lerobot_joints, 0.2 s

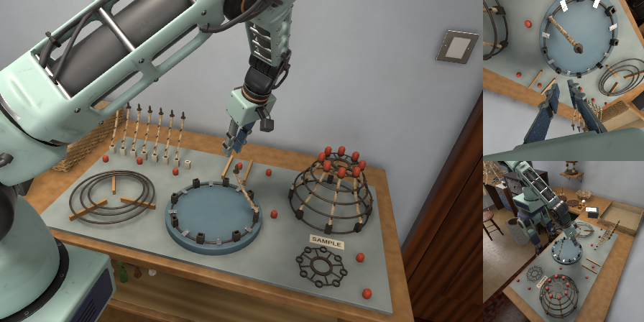R joints 54 51 42 92 -19 43 -66, 573 -161 201, 19 26 -95, -81 59 0, 23. Torso joints 424. Base. Camera -164 -320 686, 81 15 -57, 23 -97 8
{"j1.pos": 54.0, "j2.pos": 51.2, "j3.pos": 42.1, "j4.pos": 91.8, "j5.pos": -18.9, "j6.pos": 43.2, "j7.pos": -66.1, "grip.pos": 17, "t1.pos": 423.8, "forward.pos": 0.0, "left.pos": 0.0, "turn_left.pos": 0.0}

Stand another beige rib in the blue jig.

{"j1.pos": 45.7, "j2.pos": 48.8, "j3.pos": 36.9, "j4.pos": 94.4, "j5.pos": -17.1, "j6.pos": 35.4, "j7.pos": -50.9, "grip.pos": 17, "t1.pos": 423.8, "forward.pos": -0.1, "left.pos": -0.1, "turn_left.pos": 0.0}
